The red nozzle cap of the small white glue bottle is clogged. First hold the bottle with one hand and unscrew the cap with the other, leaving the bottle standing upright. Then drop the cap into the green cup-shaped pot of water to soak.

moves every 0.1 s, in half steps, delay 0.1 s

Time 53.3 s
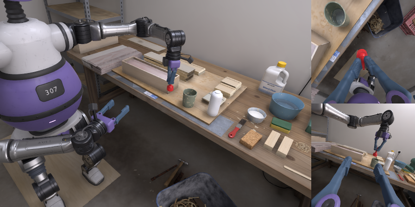C537 R469632418546493589589500454060e365634357 L527631468499600500523500403007e489586536

L595528571
L594530568e504500493
L587532562
L570538550
L550548535
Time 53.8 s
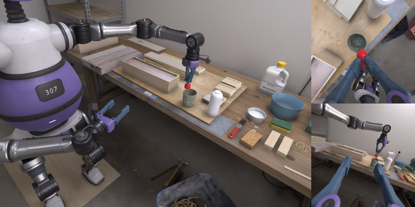C537 R469632418545493589589500454060e365634357 L553640487499600500523500403007e489588535

L530554518
L513558506
L504554499
L500546500
L498532499
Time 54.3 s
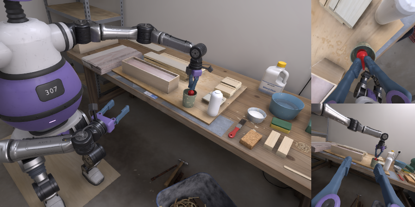C537 R469632418545493589589500454060e365634357 L558655491500600500523500403007e490593532

L499518497
L501508498
hold
hold
L500500500500500500525
hold
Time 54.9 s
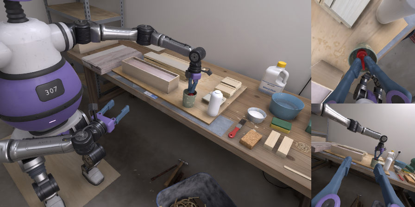C537 R469632418545493589589500455060e365634357 L558659491500600500523500403007e490595531

hold
hold
hold
hold
hold
